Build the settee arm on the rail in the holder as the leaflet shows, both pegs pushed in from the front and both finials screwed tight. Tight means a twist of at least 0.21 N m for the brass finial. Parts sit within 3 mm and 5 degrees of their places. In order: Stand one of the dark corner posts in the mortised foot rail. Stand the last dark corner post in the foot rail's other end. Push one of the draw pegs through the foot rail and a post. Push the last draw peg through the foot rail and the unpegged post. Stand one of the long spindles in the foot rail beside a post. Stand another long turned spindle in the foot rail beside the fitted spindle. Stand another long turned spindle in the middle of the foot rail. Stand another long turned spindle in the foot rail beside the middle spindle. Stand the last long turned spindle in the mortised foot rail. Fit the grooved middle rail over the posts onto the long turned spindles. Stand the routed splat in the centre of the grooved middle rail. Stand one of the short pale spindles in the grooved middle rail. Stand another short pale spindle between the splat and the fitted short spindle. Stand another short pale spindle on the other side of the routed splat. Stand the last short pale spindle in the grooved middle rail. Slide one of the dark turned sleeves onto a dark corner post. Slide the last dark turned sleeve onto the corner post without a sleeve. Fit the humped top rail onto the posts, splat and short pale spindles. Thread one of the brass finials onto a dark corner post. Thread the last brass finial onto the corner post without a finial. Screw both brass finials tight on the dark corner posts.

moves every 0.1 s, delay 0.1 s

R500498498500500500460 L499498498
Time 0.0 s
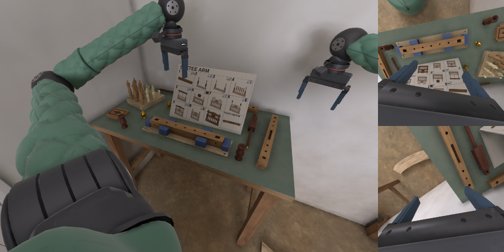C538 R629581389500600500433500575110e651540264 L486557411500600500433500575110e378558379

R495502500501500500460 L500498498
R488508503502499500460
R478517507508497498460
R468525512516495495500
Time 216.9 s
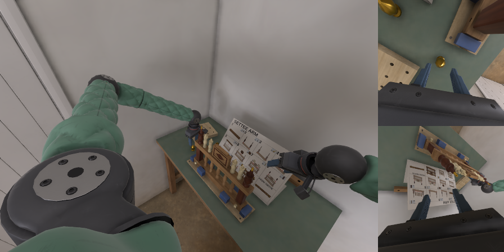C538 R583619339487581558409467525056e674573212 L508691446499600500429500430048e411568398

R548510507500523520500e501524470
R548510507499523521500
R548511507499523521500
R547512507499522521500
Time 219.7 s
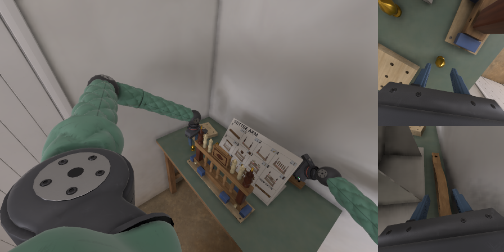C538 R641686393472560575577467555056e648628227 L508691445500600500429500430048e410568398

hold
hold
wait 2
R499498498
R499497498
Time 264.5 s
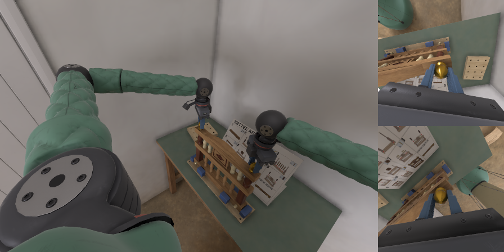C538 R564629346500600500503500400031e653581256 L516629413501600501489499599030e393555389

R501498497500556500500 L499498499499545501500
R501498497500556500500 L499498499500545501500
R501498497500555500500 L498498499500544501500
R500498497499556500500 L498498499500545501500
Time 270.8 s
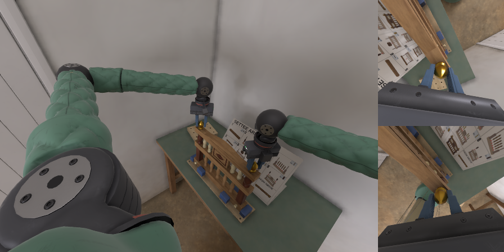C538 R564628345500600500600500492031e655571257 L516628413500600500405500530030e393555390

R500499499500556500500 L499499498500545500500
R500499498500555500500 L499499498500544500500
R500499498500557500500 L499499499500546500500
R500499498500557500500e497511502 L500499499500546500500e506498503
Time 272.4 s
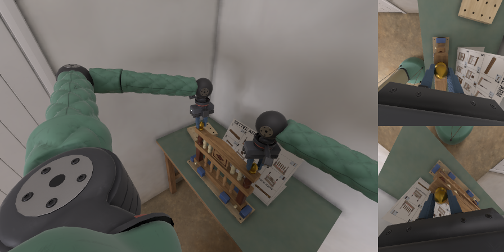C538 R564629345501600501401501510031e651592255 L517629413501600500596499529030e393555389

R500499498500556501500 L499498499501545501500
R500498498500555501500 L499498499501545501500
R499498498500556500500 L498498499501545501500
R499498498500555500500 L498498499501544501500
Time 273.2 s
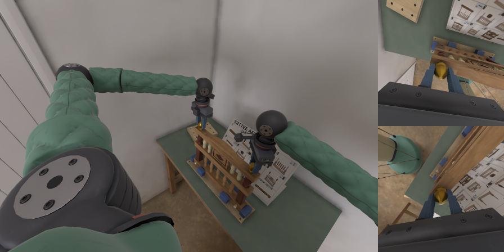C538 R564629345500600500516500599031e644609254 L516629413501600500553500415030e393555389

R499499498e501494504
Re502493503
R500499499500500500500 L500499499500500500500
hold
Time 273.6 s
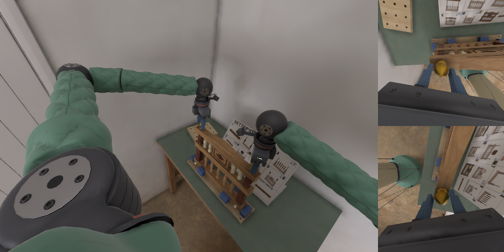C538 R564629345500600500544500590040e645608255 L516629413500600501531501405039e393555389

hold
R500499498 L500498498
hold
R500499498500496500500 L500498498500496500500
R500498498500477500500 L500498498500478500500e506498503
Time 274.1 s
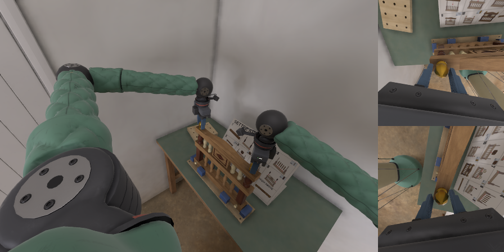C538 R564628345500600500544500590040e644608255 L516629413500600500531500405039e393555389

R500498498500456500500 L500498498500459500500
R500498499500445500500 L500498499500449500500
R500499498500444500500 L500499499500447500500
R500498498500445500500e503490503 L500498498500448500500e506498503
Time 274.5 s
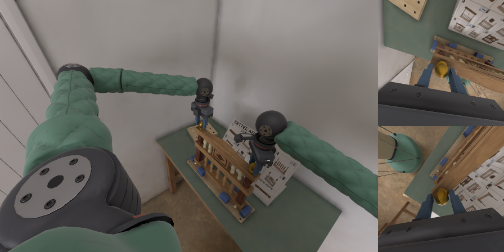C538 R564629345500600500492500600040e647603255 L516629413500600500573500431039e393555390

R500499498500444501500e506480504 L500497498501448500500
R499498499500443501500 L500497498501447500500
R500497499501443500500 L499499498500446500500
R499499498500444500500 L499499498500447500500
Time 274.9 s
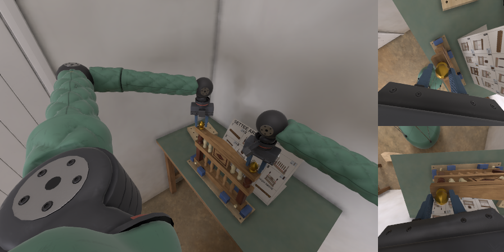C538 R564628345500600500422500562040e650594255 L516628413500600501600500502039e393554390

R500498498500443500500 L500498499500447500500e506499503
R500498499500444500500 L500498499500448500500
R501498498500443500500 L500498498500447500500
R500499498500443500500 L500498498500446500500
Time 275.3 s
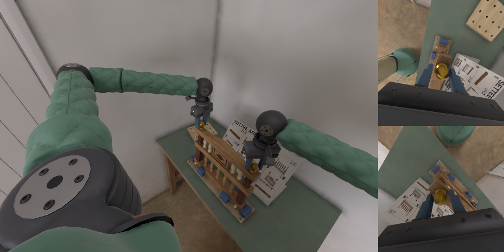C538 R564629345500600500401500486040e652587256 L516629414500600500571500570039e393555390

R500499498500444500500e501485505 L500498498500447499500e506498504
R500498499500444500500 L500498499501447500500
R500498499500443500500 L500497499501447500500
R500498498500444500500 L500498498500448500500
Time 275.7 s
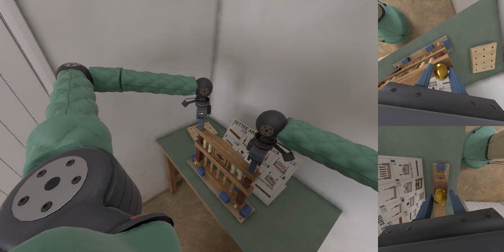C538 R564628345500600500444500417040e653580257 L516628414500600501500499600039e393554390

R500499498500444500500 L500499498500448499500
R500498498500444500500 L500499498500447499500
R500498498500444500500e499490504 L500498498500448500500e506498503
R499498498500443500500 L500498498500447500500
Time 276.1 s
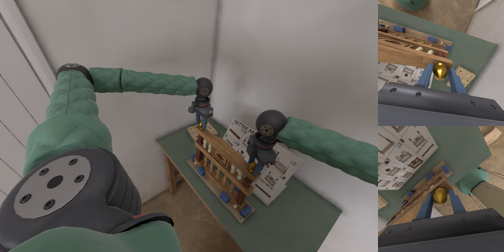C538 R564628345500600500533500405040e654575257 L516629413500600501424500565039e393555389

R499499499500444501500 L500497498500451500500
R500499499500445501500e499493503 L499499498500469500500
R501498498501445500500 L500498499500489500500
R500498498501443500500 L500498499500498500500
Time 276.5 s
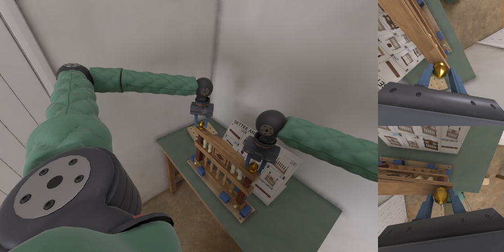C538 R564629345500600499587500450040e654572257 L516629413500600500401500516039e393555390

R499499498500446500500
R500498499500467500500
R500498499
hold
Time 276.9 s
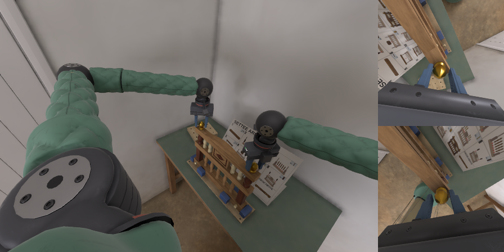C538 R564629345500600500598500518040e655569258 L516629414500600500401500514039e393555390

R500499498500500500460 L500498498500500500461
hold
L500499498
hold
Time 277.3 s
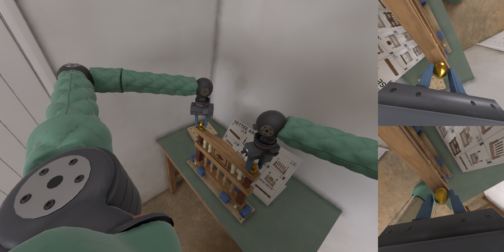C538 R564629345500600500598500520031e655569257 L516629413500600500401500514031e393555390

hold
hold
R499499498500523500500e498503503 L499499498500518500500
R499499498500546500500 L499499498500536500500
R500499499500556500500 L499499498500545500500
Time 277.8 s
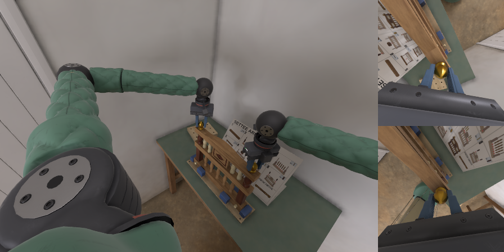C538 R564629345500600500600500508031e655569258 L516629414500600500403500523030e393555390

R500499499500557500500 L500499499500546500500e506498503
R500499498500556500500 L500499499500545500500
R500499498500556500500 L500499498500545500500
R500499498500556500500 L499499498500544500500
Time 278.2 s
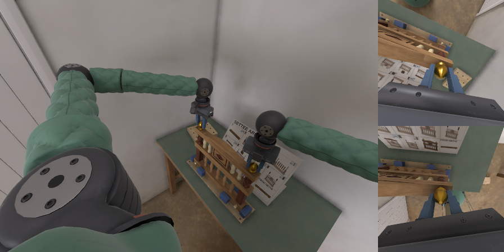C538 R564629345500600500573500432031e654573257 L516629413500600501437499578030e393555390

R501499498500557500500e497511502 L499499498499545500500
R500499497500556500500e498506502 L499499499499544500500e507498504
R501499497500556500500e496512502 L499499499499544501500
R501498497500556500500 L499499499500544501500
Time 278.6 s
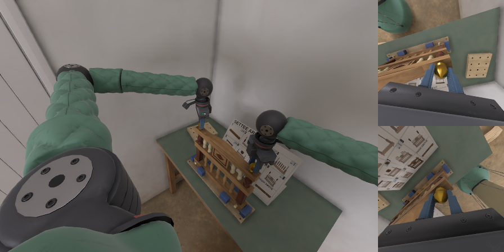C538 R564629346500600500500500400031e654576257 L517629413501600501497499600030e393555389

R501498497499557500500 L499498499500545501500
R501498497499557500500 L499498499500546501500
R500498496499557500500 L499498499500546501500
R500498496499556500500e495514502 L498498499500544501500
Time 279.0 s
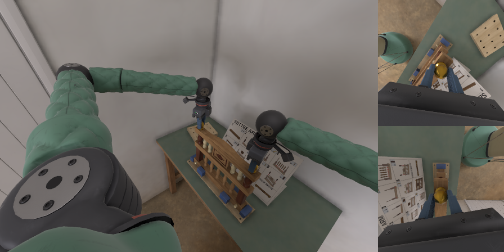C538 R564629346500600501426500432031e653583256 L517629413500600501559499581030e393555389

R500498496499557500500e495514502 L498498499500545501500
R501498497499557501500e495516501 L498498499500545501500
R500498497500557501500 L499498499500545501500e507498503
R500498497500557501500 L499498499500545501500
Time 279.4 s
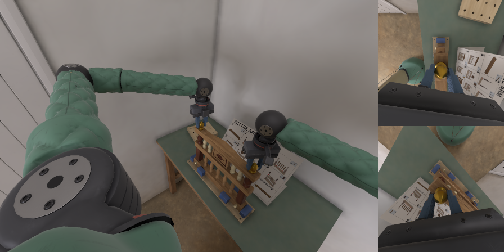C538 R564628346500600500402500518031e651590256 L517629413501600500598499521030e393555389

R500498497500556501500 L499498499500545501500
R500498497500557501500 L499498499500545501500
R499498498500557500500 L499498499501545501500
R499498498500556500500e493514503 L499498499501544501500e507497504
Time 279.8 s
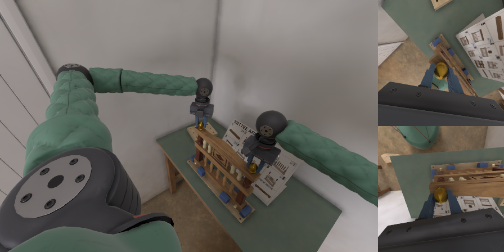C538 R564629345500600500439500579031e649596255 L516629413501600500593499464030e393555389

R499498498500557500500e491519502 L499498499501546501500
R500498498500557500500 L500498499501546501500
R500498498500553500510 L500498499501542500510
R499498499500535500508e494508503 L499498499500527500509
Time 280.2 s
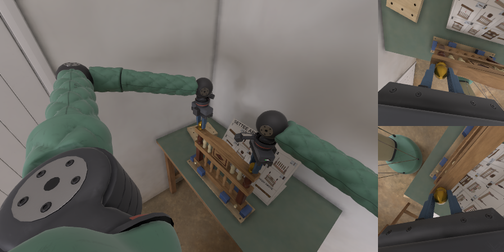C538 R564629345500600500515500599031e646604255 L516629413500600500553500415030e393554389

Re501493504
hold
R501500498 L501499498501500500500
hold
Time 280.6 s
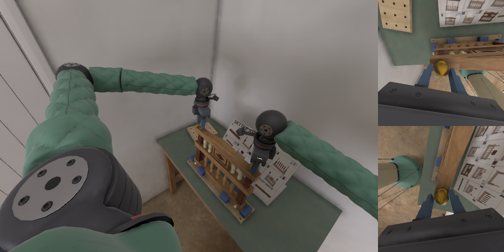C538 R564629345500600500544500590039e646605255 L516629413500600500531500405039e393554389

hold
hold
hold
R499498498500477500500 L499498499500479500500
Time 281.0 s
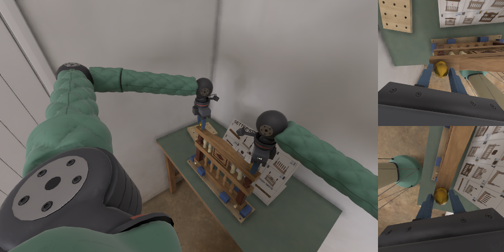C538 R564629345500600500544500590039e646605255 L516629413500600501531500405039e393554390

R499498498500455500500 L499498499500457500500
R500498498500444500500e507478504 L500498498500446500500
R500499498500445500500 L500498498500448500500
R500498499500444500500 L500498498500448500500e506499503
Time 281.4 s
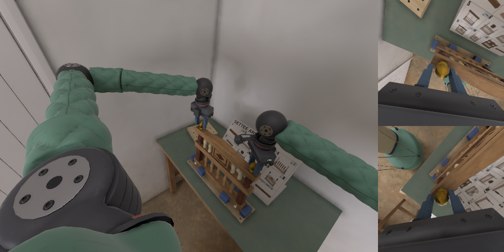C538 R564629345500600500483500599039e649599255 L516629413500600500579500439039e393555389

R500498499500444500500 L500498498500447500500
R500498499500443500500 L500498498500447500500
R500499498500444500500 L500498498500448500500
R500498498500444501500e500494503 L500498499500447500500e506498503
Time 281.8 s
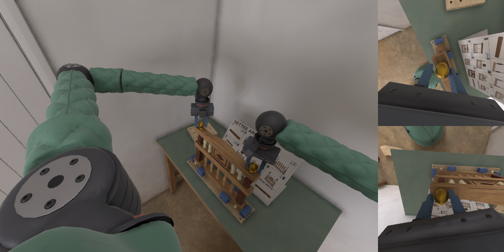C538 R564629345500600500416500554039e651592256 L516629413500600500599500511039e393555390

R500498498500444500500e502485504 L500498499500447500500
R500499498500444500500 L500498498500447500500
R500497499500444500500 L499499498500447500500
R500499498500444500500e500486505 L499499498500448500500
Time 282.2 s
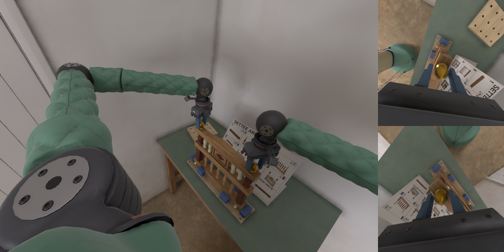C538 R564629345500600500406500466039e653584256 L516629413500600500556500583039e393555390

R500498499500443500500 L500498499501447500500
R500498498500444500500 L500498498500447500500
R499498498500445500500 L500498498500447500500e506499503
R500499498500444500500 L500498498500447500500
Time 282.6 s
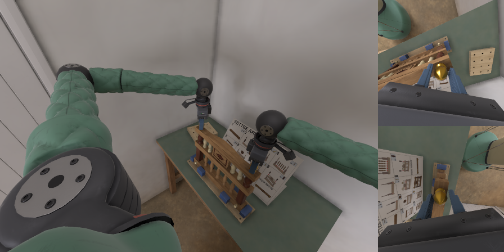C538 R564629345500600500451500413039e654579257 L516629413500600500491500600039e393555389

R500499498500443500500 L500497498500447500500
R500499498500444500500 L500498498500448500500
R499498499500443500500e498498504 L500498499500446500500e506498503
R500498499500443500500e499491504 L500498499500446500500
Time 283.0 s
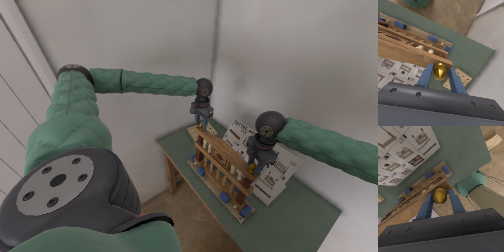C538 R564629345500600500532500405039e654575257 L516629413500600500424500565039e393556390

R500498498500444500500 L500498499501447500500
R500498498500444500500 L500498498501447500500
R499499498500444501500 L500498498500448499500
R500498499500444501500e499493503 L499498498500447499500
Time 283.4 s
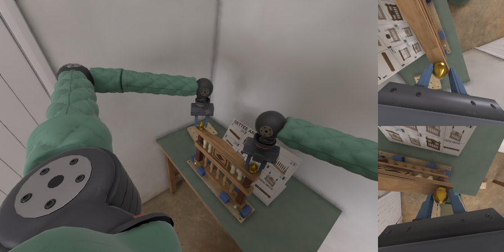C538 R564629345500600500591499458039e654571258 L516629413500600501400500493039e393555390

R500498499500443500500 L500498498500450500500
R500498498501443500500 L500499498500468500500
R500499498501448500500
R501499498500467500500
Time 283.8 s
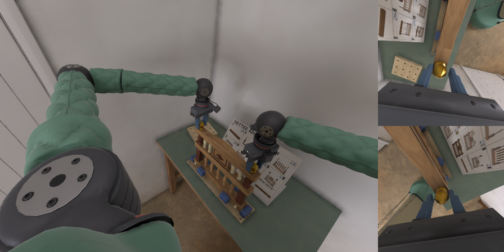C538 R564629345500600500589500546039e655567258 L516630413500600500420500440039e393556389

hold
hold
R499498499500500500461 L500498498500500500461
hold
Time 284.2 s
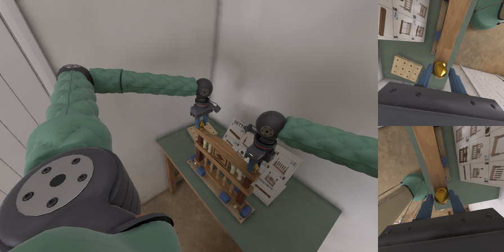C538 R564629345500600500583500556039e655566258 L516629413500600500420500440033e393555389

R500499498
R500499498
hold
hold
R500499498500522500500e498502503 L500498499500517500500
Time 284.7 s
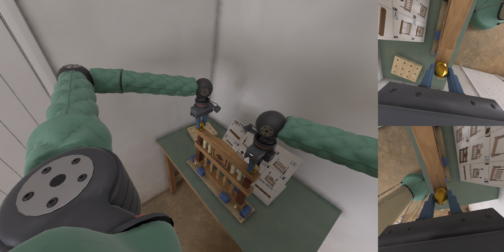C538 R564629345500600500583500556030e655566258 L516629413500600500420500440030e393556389

R500499498500544500500e498503503 L500498499500534500500e506497504
R500499498500554500500 L500498498500541500500
R500499498500554500500 L500498498500541500500
R500499498500554500500 L499498498500542500500
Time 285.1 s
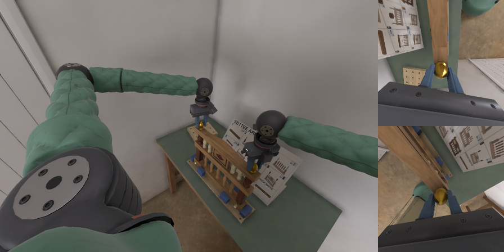C538 R564629345500600500600500509030e655567258 L516629413500600500403500475030e393554390

R500499498500554500500 L499498498500542500500
R500499498500554499500 L499498498500542500500
R500499498500555499500 L500498498500542500500
R500499498500554499500e496509504 L500498499500542500500e507498504
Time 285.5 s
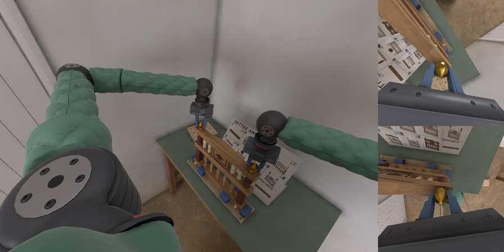C538 R564629345499600500577501436030e655571257 L516629413500600500406500535030e393555389

R500499498499554500500 L500498499500542500500
R500499498499555500500 L500498499500542500500
R500499498499553500500 L499498499500541500500
R500499498499554500500 L499498499500541500500
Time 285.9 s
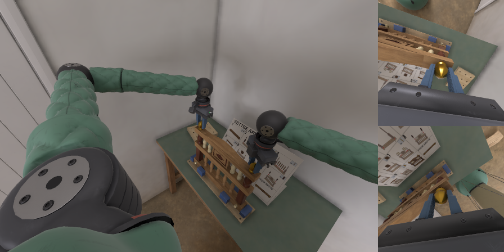C538 R564629345499600501509501400030e654575257 L516629413500600500443500582030e393554390

R500499497499554500500e496510503 L499498499500542500500
R500499497499554500500 L499498498500542500500e506499502
R500499497499554500500 L499498499499542500500
R500499497499553500500 L499498499499541500500
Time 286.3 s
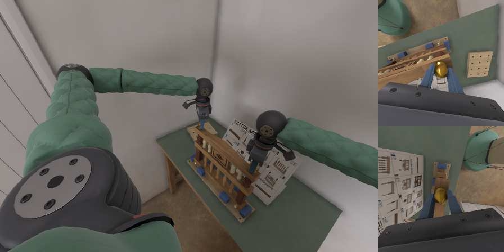C538 R564629346500600501435501424030e654579256 L517629413500600501501499600030e393555389

R500499497499554500500 L498498499499542500500
R500499497499554501500 L498498499500541501500
R500498497499554501500e496514501 L498498499500541501500e507497504
R500498497499554501500 L499498500500542501500
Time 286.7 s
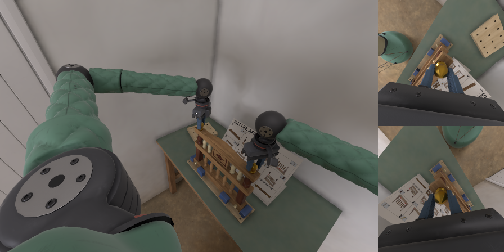C538 R564629346501600501400501491030e652585256 L517629413501600501557499582030e393555389

R500498497500555501500 L499498500500542501500
R500498498500554501500 L498498499500541501500
R500498498500553500500 L499498499500542500500
R500498498500554500500 L499498498500543500500
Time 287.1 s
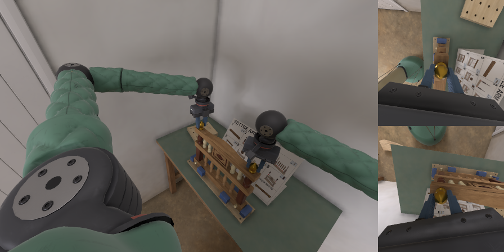C538 R564629345500600500430500572030e650593255 L516629413500600500596500528030e393555389

R500498498500554500500e493517501 L499498498500542500500
R500498498500556500500 L499498498500543500500
R500499499501552500500 L500498498500541500500
R500499499501533500500e493513502 L500498498500526500500e506497504
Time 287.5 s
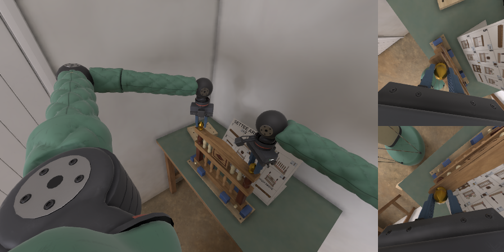C538 R564629345500600499500501600031e648600255 L516629413500600500595500469032e393555389

hold
R499499499500504500500
L499498499
R499499499500502500513 L499498499501501500514
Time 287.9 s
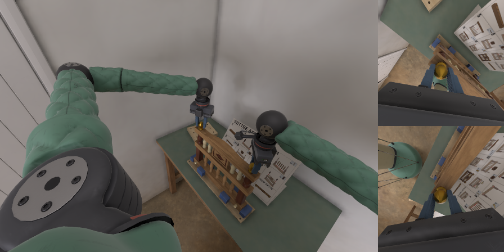C538 R564629345500600500519500598031e647601255 L516629414500600500589500455030e393554390

hold
hold
hold
hold
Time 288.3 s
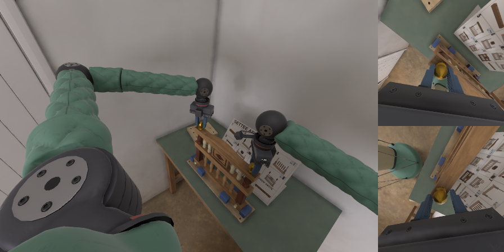C538 R564629345500600500520500598044e647601255 L516629413500600500589500455030e393554390

hold
hold
L500498498500501500500
R500497498 L500497498
